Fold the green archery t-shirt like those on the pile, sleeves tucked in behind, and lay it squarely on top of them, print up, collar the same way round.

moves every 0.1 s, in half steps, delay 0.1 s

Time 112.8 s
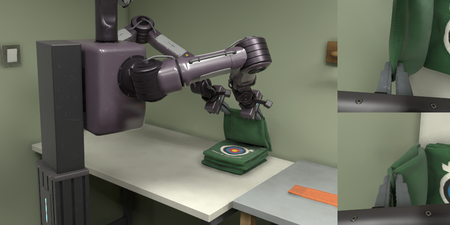C514 R595610669547561564464580451006e560532556 L567610690560560553464580451006e474524689

R484516481e506520487 L484516481
R486516482e508526486 L484518481
R487516484e506526487 L486516482501500498500
R489514485 L488512486
R488510489 L491510489
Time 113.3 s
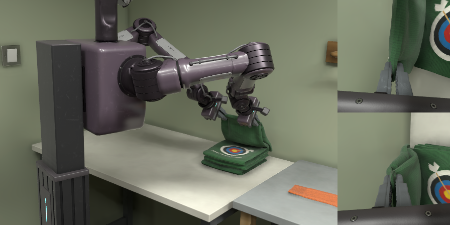C514 R592615665547560564464580452006e561537551 L564615685560559553464580452006e476526688

R493506493 L491506491
R493504495 L492504494
hold
hold
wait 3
L498498503
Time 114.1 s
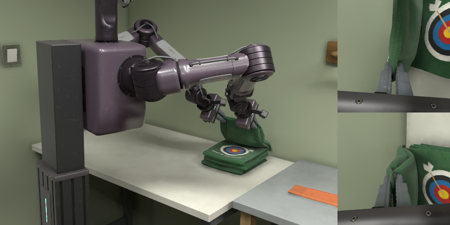C514 R591616664547560564464580452006e561537551 L563616684561559553464580452006e477527687

R496498502501500498500
hold
R497498500
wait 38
R497500498 L497500498
R493502495 L493504495
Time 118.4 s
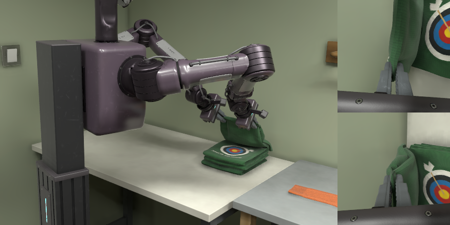C514 R591616664548560564464580452006e561537551 L563616684561559553464580452006e477527687

R491508491 L491508491
R491512489 L491510489
R488514486 L488514486
R487516484 L484518484501500498500e511510491
R486520482501500498500e503518490 L486520482
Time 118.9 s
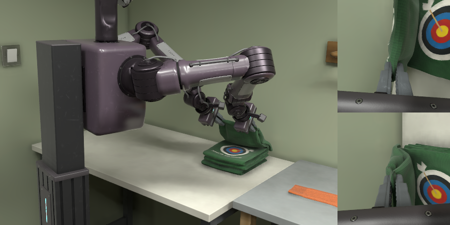C514 R589620661548560564464580452006e562539549 L560620681561559553464580452006e479529686

R486520482e504532483 L486520482
R484520481 L483520483
R484520481 L484520481501500498500
R484518484501500498500 L484520481
R483518483 L483520483503500500500
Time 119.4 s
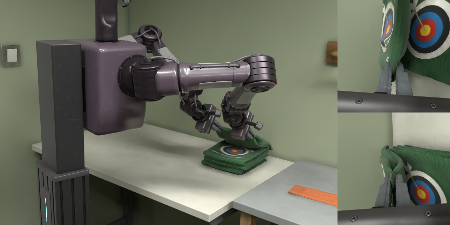C514 R585626656548559565465581452006e562544544 L557626676561558553465580452006e482533684

R484520481e501520488 L484518481
R486520482e500530483 L484520481
R484520481503500500500 L484518481
R484518481 L484520481501500498500
R484516481e499520484 L484518481
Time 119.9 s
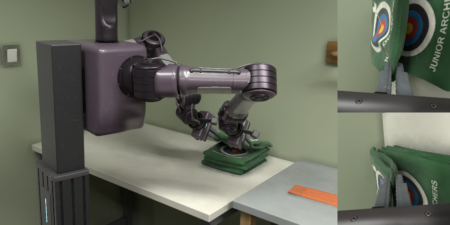C514 R581632650548558565465581453006e562549539 L553632671561558554465581453006e485539681

R483520483501500498500e497530483 L483518483501500498500
R484520481e496526488 L484518481501500498500
R484516481 L484518481
R484516481501500498500 L482518480
R484514481e496518488 L482514480501500498500
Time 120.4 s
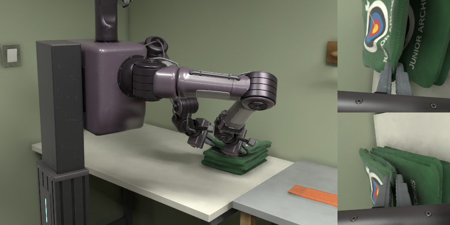C514 R578637645549558566466582454006e561554535 L549637666562557554466582454006e488545678

R484512484e494522484 L486512482e511514481
R488508486e496516485 L486510485
R490506490e497510493 L488506489
R492504494 L492504494
hold
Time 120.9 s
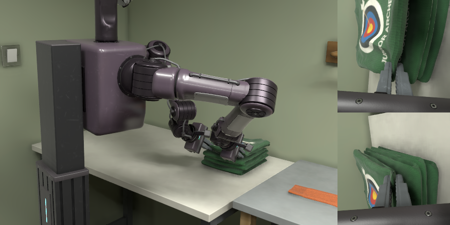C514 R575640642549557566466582454006e560558532 L547639662562556555466582454006e490547674

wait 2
L496500499
R497500498
R495500497501500498500 L495502497
R495500497 L493502495503500500500
R495502494503500500500 L491504491
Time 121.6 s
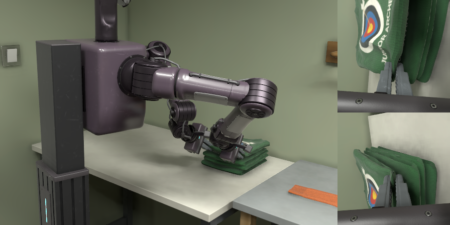C514 R575640641549557566466582454006e560558531 L547640662562555555467583455006e490548673

R496504492504500498500 L493504493501500498500
R495504494 L495506494501500498500
R495504494501500498500e496516492 L495506494
R495504494e495516489 L495506494500500500500
Re496514492 L495506494
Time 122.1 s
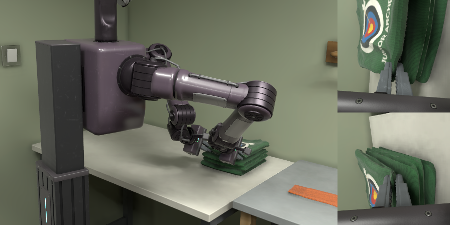C514 R574640640550554568467584457006e559561529 L546640660563553556468584457006e492550671

hold
hold
hold
R496502499498500499513 L495504497497500500514
hold
hold
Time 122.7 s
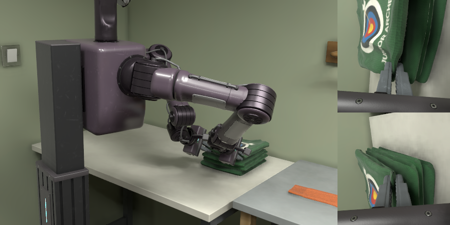C514 R574641640551554567468584457007e559562528 L546640660563553557468584457006e492550671

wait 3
R497508498
hold
hold
R495508494 L493510495
R491508491 L491510491
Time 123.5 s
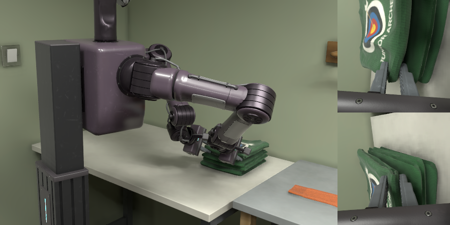C514 R574640640551553568468585457019e559562528 L546640660564552557469585457018e492550671

R488508486 L486510485e504498488
R484508481 L482510480e508492479
R482506480 L481508479e513486472
R484506481 L481508479e512480466
R484506481498498503500 L482508480e509484470
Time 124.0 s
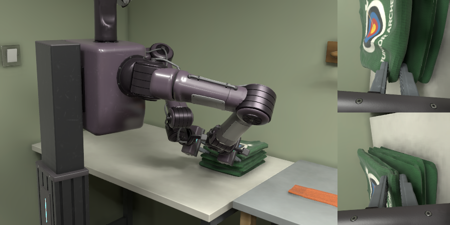C514 R571640637551553568468585457019e558562525 L544640657564552557469585458018e494547664

R484506481 L482508480495500504500e504486481
R484504481495500504500e493506483 L482508480494500505500e505488486
R486504482e491508481 L482506480e503488485
R486502482496500502500 L481506482495500504500e502488487
R486502482496500502500 L483504483495500504500e502488487
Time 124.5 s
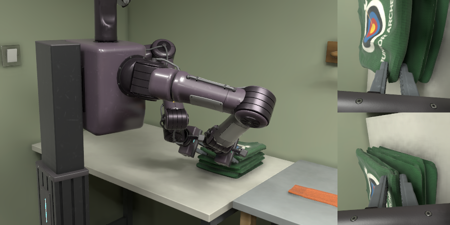C514 R568640632549555567467583456019e556562520 L541640653563554556467584456019e496544657

R489502487 L485504487e501494491
R491502491497500500500 L490504490496500502500e501498496
L492504494e499494502
R497502498
hold
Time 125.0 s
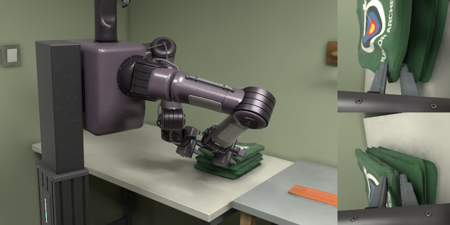C514 R567640630549557566466582455019e555562518 L539639651562555555466583455019e496542655

hold
R498502499 L496504499
R500502503 L497504500
R503502507 L501506506
R506502512 L503506510
R510502517 L507504515
R512502518 L509506519
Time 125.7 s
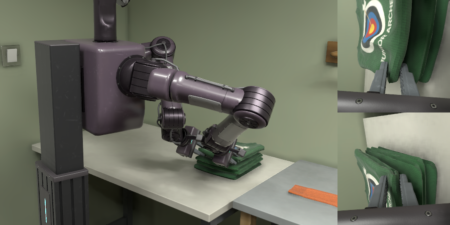C514 R567640631549557566466582454019e556562520 L539639651562556555466582455019e496542657

R510502517 L511506520
R508502516 L509506519e494508525
R508502516 L509504519e492512531
R508502516 L509506519e491510530
R510502517 L509506519
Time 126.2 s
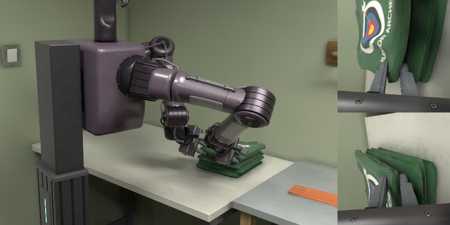C514 R570640635549557566466582454019e557562523 L542639655562556555466582454019e494543663

R508502516 L509506519
R508502516 L509504519
R508502516 L511504520
R510502517 L511506520
R508502516 L509506519
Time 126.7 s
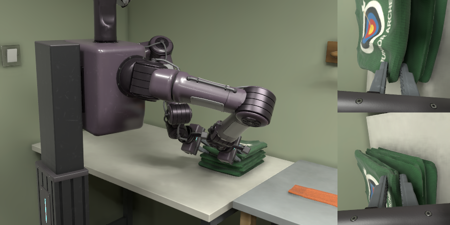C514 R573640639549557566466582454019e558563526 L545640659562556555466582454019e493542666

R508502513 L508504516
R508502513 L507504515e493508520
R505502511 L505506513e494516523
R501504508 L502506511e493510517
Le494508513
